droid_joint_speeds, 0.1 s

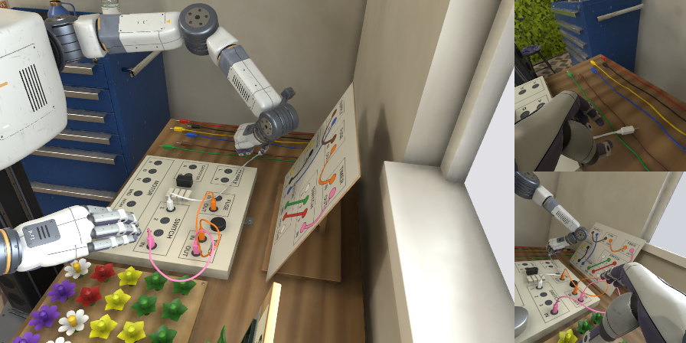R joints 15 64 -7 120 108 -52 -15, 463 -207 187, 4 56 -83, 67 60 44, 96, tips 15 -12 123, 21 106 124, 4 106 125, -13 107 122, -28 104 102. L joints 97 24 -127 64 108 -108 -145, 548 329 57, 5 46 -89, 99 -11 0, 14, tips 15 -26 125, 15 -67 125, 6 -43 74, -10 -40 66, -22 -39 59. Torso joints 614. Base. Camera 850 -546 661, -26 76 -60, 94 34 2

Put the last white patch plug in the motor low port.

[0.01, 0.00, 0.00, 0.00, 0.00, 0.00, 0.00, 0.00, 0.000, 0.000, 0.000, 0.000, 0.000, 0.000, 0.000, 0.000, 0.000, 0.000, 0.000, 0.000, 0.000, 0.000, 0.000, 0.03, 0.02, -0.22, 0.30, -0.42, 0.11, 0.15, 0.85, 0.000, 0.000, 0.000, 0.000, 0.000, 0.000, 0.000, 0.000, 0.000, 0.000, 0.000, 0.000, 0.000, 0.000, 0.000, 0.000, 0.000, 0.000, 0.00]
